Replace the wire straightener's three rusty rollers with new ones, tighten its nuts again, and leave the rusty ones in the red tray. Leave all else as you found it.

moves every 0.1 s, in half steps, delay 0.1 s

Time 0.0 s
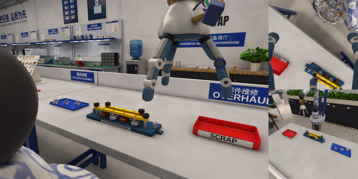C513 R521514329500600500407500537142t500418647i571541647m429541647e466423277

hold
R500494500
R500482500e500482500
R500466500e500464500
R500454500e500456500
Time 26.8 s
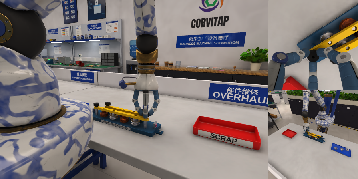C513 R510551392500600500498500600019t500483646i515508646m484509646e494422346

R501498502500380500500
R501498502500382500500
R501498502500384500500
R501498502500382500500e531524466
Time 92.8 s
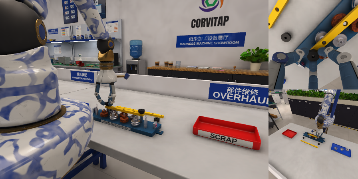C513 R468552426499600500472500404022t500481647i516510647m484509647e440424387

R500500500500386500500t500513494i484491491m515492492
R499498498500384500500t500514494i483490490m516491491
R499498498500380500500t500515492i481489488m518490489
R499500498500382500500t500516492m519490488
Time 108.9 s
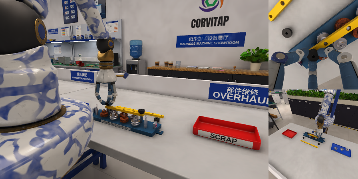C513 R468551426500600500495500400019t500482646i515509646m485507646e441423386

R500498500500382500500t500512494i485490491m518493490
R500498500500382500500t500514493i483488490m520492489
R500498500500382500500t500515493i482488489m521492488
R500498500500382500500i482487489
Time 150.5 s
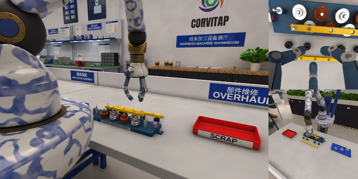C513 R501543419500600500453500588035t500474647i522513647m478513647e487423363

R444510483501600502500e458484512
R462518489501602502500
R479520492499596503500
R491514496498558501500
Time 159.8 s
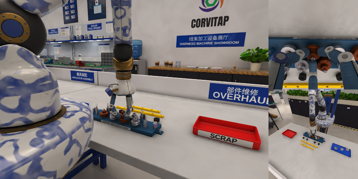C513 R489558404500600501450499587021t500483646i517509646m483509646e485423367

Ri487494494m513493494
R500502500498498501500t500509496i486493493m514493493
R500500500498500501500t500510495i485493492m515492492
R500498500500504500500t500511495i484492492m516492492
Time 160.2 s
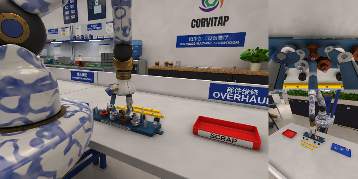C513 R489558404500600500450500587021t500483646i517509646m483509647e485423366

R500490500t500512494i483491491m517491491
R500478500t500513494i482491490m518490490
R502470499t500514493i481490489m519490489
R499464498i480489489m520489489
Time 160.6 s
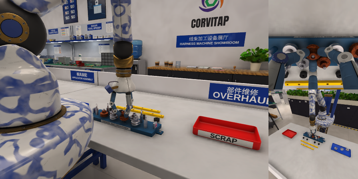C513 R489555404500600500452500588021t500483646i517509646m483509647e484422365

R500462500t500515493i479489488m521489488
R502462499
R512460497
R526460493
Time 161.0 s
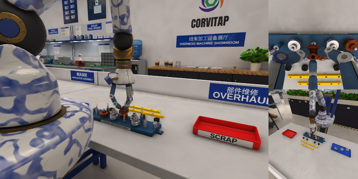C513 R490547404500600500452500588021t500483646i516509647m483509647e481418359

R552470486
R580478480e528504463
R602486473
R613492468
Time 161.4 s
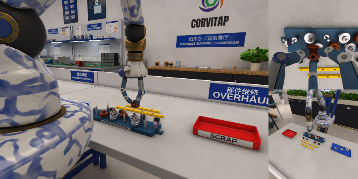C513 R503541401500600500452500588021t500483646i516509647m483509647e483416352

R616496466
R619498467
R620500469
R618500470
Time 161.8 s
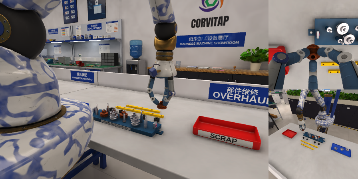C513 R529540394499600500452499588021t500483646i516509647m483509647e493422345

R620500469
R619500467
R617500468
R618500470
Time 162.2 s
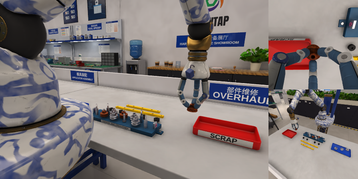C513 R554540387499600501452499588021t500483646i516509647m483509647e505431341

R618506470
R612516471e552578496
R596528476
R580540480
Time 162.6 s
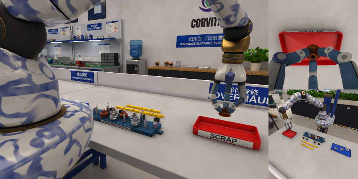C513 R579543380498600501452499588021t500483646i516509647m483509647e516446339

R550546489
R526546496
R510528501
hold
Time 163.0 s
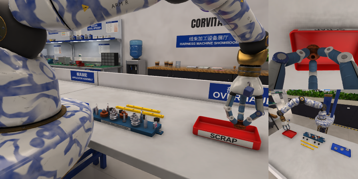C513 R589552378499600501452499588021t500483646i516509647m483509647e522460341

hold
R498498501
R498500501
R500512500
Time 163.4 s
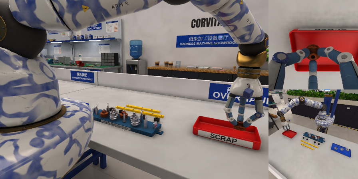C513 R589552378500600501452499588021t500483646i516509647m483509647e522461341

R500524500
R500534500
R500536500
R500528500
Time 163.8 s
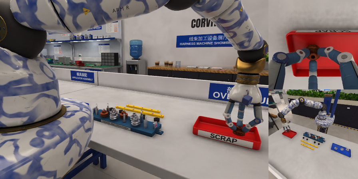C513 R589558378499600501452499588021t500483646i516509647m483509647e523464341

R500518500
R498510501
hold
hold
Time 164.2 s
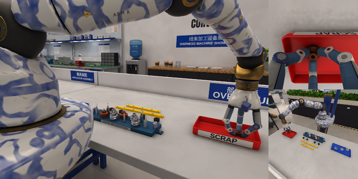C513 R589562378500600501452499588021t500483646i516509647m483509647e524466342

R500500500500498500500i480489488
R500500500500496500500t500510494i485492491m516492491
R500500500500498500500t500501498i495498497m505498497
R500498500500502500500t500495501i503502500m498502500
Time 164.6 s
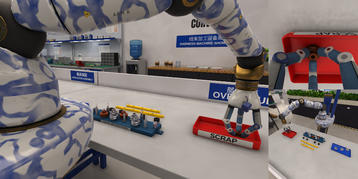C513 R589562378500600501451499587021t500483646i516509647m483509647e524466342

R500498500500500500500t500494501i504503500m497503500
R500496500t500494501m496503500
R500484500t500497500m498502500
R498468501500502500500
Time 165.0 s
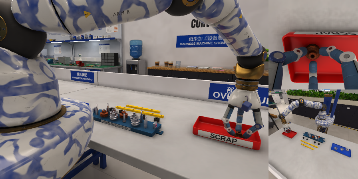C513 R589561378500600501451499587030t500477647i520511646m480511646e524466342

R492448503
R483432506500502500500
R461434518
R440444529
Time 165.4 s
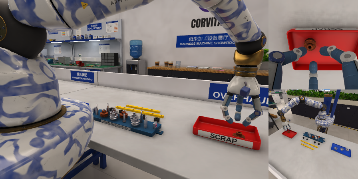C513 R586549379500600501452499588031t500476646i520512646m480512646e522458341

R418462543
R400474552
R392486554e460442511
R388496555
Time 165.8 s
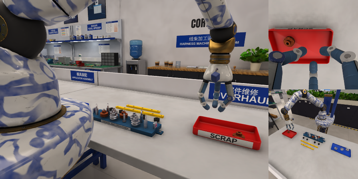C513 R568542389501600501452500588031t500476646i520512646m480512646e513442342

R386500556
R387500558
R387500558
R388500555
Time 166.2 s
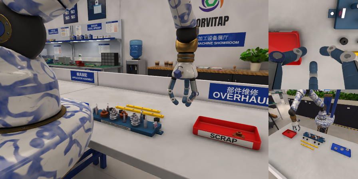C513 R543542401501600500452500588031t500476646i520512646m480512646e504432347

R388500555
R389498557
R387500558
R388500555
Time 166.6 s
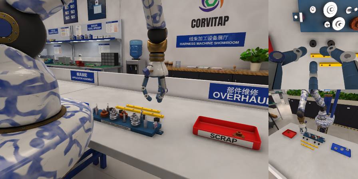C513 R518542413500600500452500588031t500476646i520512646m480512646e494426356

R388500555e465492539
R389498557
R389500557
R389500557
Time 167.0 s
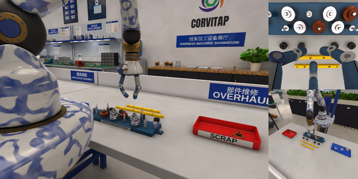C513 R494542424500600500452500588031t500476646i521512646m480512646e486423365

R388500555
R388500555
R389500557
R391500555
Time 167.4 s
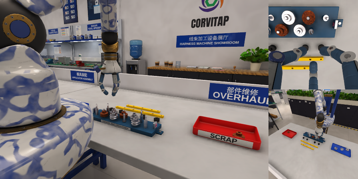C513 R469542436500600500452500588031t500476646i521512646m480512646e476424375

R390498554
R390498554
R389500557
R386500556e454534551
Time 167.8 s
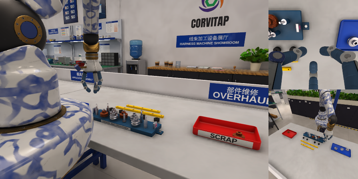C513 R445542448500600500452500588031t500476646i521512646m480512646e465428386

R388500555
R391502555
R391508555
R394516553
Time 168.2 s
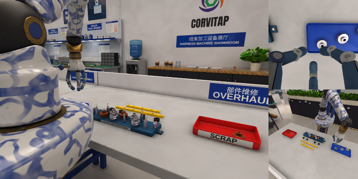C513 R420542460500600499452501588031t500476646i520512646m480512646e454436397

R408530545
R425542536
R456548524
R480546513
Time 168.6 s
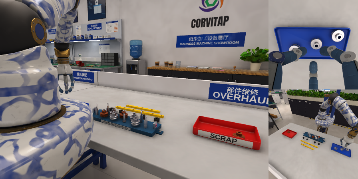C513 R402549469500600499452501588031t500476646i521512646m480512646e440448406

R493528504
hold
hold
hold
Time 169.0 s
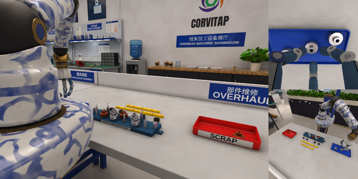C513 R400554470500600500452500588031t500476646i521512646m480512646e438453408

hold
hold
R504518500
R509534499
R507538500
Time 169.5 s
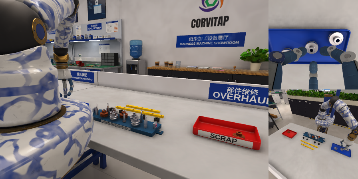C513 R400556470499600500452500588031t500476646i521512646m480512646e438454408

R503530501
R500518500
hold
hold
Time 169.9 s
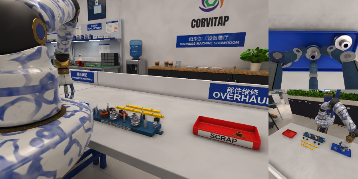C513 R401562470499600500452500588031t500476646i521512646m480512646e438458410

hold
R500500500500498500500t500504500i496498500m504497500
R500500500500496500500
R502498499500498500500t500504500i496498500
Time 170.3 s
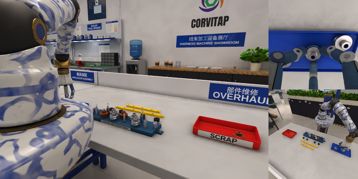C513 R401562470499600500451500587028t500478646i519511647m481511647e438458410

R501500497500502500500t500502499i497498498m503498498
Rt500506497i492495496m508495496
R500502500500498500500t500507497i491495496m509495496
R500500500500500500500i490495496m510495496
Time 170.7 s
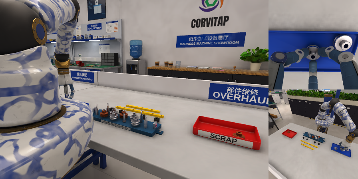C513 R401562469499600500451500587021t500482645i517509646m483509646e438457410

Rt500507497i489495495m511495495
Rt500508497i488494494m512494494
R500500500500498500500t500509497i487493494m513493494
Rt500510496i486493493m515493493
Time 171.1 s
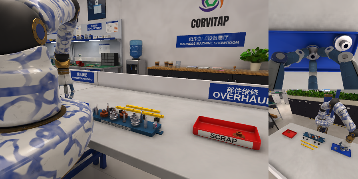C513 R401562469499600500451500587021t500482646i517509646m483509646e438457410

R500496500500502500500i485492492m516492492
R501488502t500511494i484491491m517492491
R500474500500502500500t500512494i483491491m518491490
R503452498t500513494i482490490m519490490
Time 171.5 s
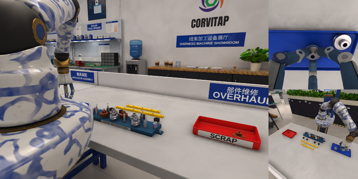C513 R401561470499600500452500588021t500482646i516509646m483508646e438457410

R509434492t500514493i481489489m520490488
R526430481
R543434468
R563448453e552436459
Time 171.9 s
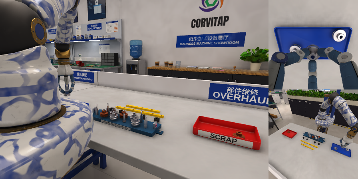C513 R405547467499600500452499588021t500482646i516510646m483508647e441448405

R579462438
R592480429
R597490426
R601496424
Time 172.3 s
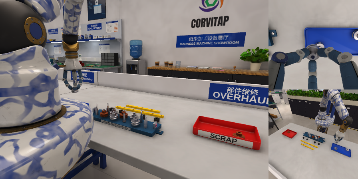C513 R423541453500600501452499588021t500482646i516510646m483508647e452433395

R600500422
R600500422
R601498424
R601498424
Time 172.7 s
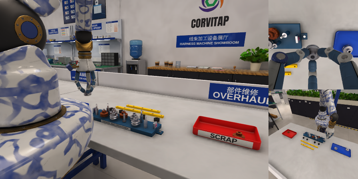C513 R444540437500600501452499588021t500482646i516510646m483508647e462423382

R600500422
R598500423
R597500426
R596502427e535490447
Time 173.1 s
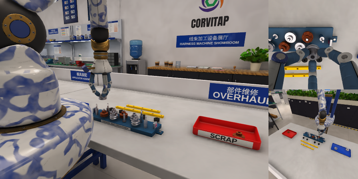C513 R466541421500600501452499588021t500482646i516510646m483508647e470417368

R592506429
R582514438
R561520451
R538528471
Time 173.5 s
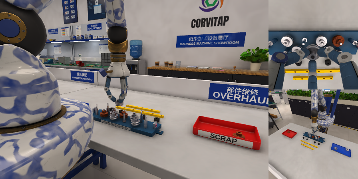C513 R485543407499600501452499588021t500482646i516510646m483508647e477415358

R517530486
R507518496
hold
hold
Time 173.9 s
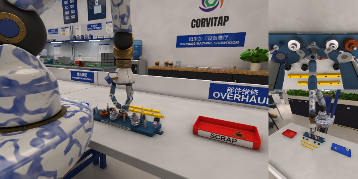C513 R489548404500600500452500588021t500482646i516510646m483508647e481418359

hold
R498504501
R498508501
R498510501
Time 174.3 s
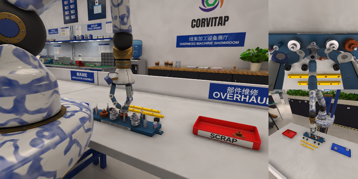C513 R489549404500600500452500588021t500482646i516510646m483508647e481418359

R498512501
R500512500
R500508500
hold
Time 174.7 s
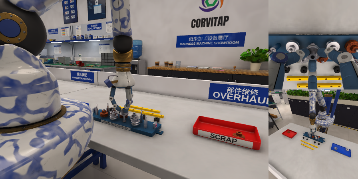C513 R489551404500600500452500588021t500482646i516510646m482508647e482419361

R500500500
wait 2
R500510500
R500522500
R500526500
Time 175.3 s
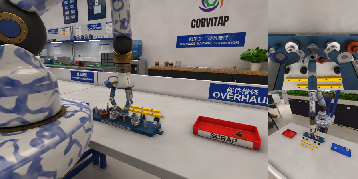C513 R489552404500600500452500588021t500482646i516510646m482508647e483420362

R499524498
R500518500
R500512500
hold
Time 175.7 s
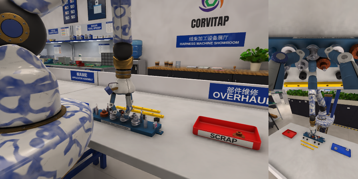C513 R489558404500600500452500588021t500482646i516510646m482508647e484423366

hold
R500500500
hold
Rm521490488
R500500500500498500500t500510495i487492492m516493491
R500500500500496500500t500501499i496497498m506499497
